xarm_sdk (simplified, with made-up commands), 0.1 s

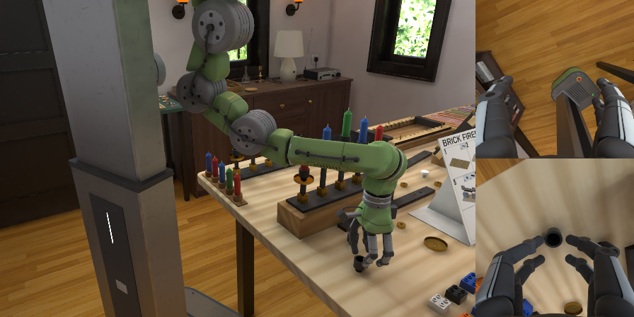R 138 -574 43, 0 0 -100, 72 69 0, 34, tips 18 -25 147, 18 25 146, -18 25 147, -18 -25 147. L 128 463 128, 0 0 -100, 70 -71 0, 126, tips 18 74 147, 18 -74 147, -18 -74 147, -18 74 147. Base. Camera -593 -709 599, 75 53 -40, 57 -82 -2
right.set_servo_cartesian([138.4, -574.4, 42.5, 179.8, 0.0, 133.8])
right.set_gripper_position(229)
right.move_thumb(18.1, -24.6, 146.7)
right.move_index(18.4, 25.3, 146.4)
right.move_middle(-18.4, 25.4, 146.6)
right.move_ring(-18.4, -25.2, 146.6)
left.set_servo_cartesian([127.9, 463.3, 128.0, -180.0, 0.0, 44.4])
left.set_gripper_position(850)
left.move_thumb(18.4, 74.0, 146.6)
left.move_index(18.4, -74.1, 146.5)
left.move_middle(-18.4, -74.1, 146.5)
left.move_ring(-18.4, 74.1, 146.5)
base.move(0.0, 0.0, 0.0)

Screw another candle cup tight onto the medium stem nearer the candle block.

right.set_servo_cartesian([138.6, -575.2, 31.9, 180.0, 0.2, 133.8])
right.set_gripper_position(170)
right.move_thumb(18.1, -19.6, 146.7)
right.move_index(18.4, 20.3, 146.4)
right.move_middle(-18.4, 20.4, 146.6)
right.move_ring(-18.4, -20.2, 146.6)
left.set_servo_cartesian([128.0, 463.4, 127.9, -180.0, 0.1, 44.4])
base.move(0.0, -0.2, 0.0)
